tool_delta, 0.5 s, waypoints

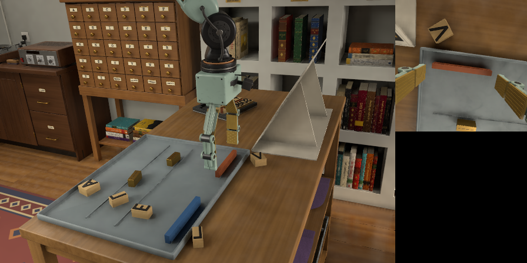R 40 487 940, 0 100 0, -43 0 -90, 150. Camera 533, -2 41 91, 100 6 0

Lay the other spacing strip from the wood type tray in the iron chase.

R500500516500500500480
